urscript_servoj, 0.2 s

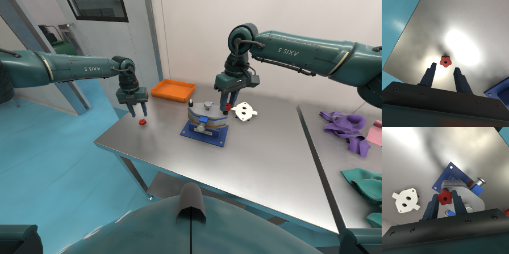R joints 102 31 -92 87 -80 95 -154, 503 -134 160, 0 0 -100, -49 87 0, 31. L joints 106 31 -122 69 -68 75 39, 573 239 66, -1 1 -100, 14 -99 -1, 42. Torso joints 366. Base. Head 0 45. Camera 111 0 437, 71 0 -70, 0 -100 0
servoj([1.7852, 0.5371, -1.6086, 1.5124, -1.3906, 1.6571, -2.6800]) # right
rq_move(183) # right
servoj([1.8584, 0.5327, -2.1321, 1.2042, -1.1803, 1.3049, 0.6836]) # left
rq_move(157) # left
set_torso([0.366])
set_base([0.000, 0.000, 0.0000])
set_head([0.0008, 0.7800])

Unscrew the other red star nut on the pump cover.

servoj([1.7921, 0.5389, -1.6181, 1.5130, -1.3846, 1.6521, -2.6606]) # right
rq_move(157) # right
set_base([0.000, 0.000, -0.0001])
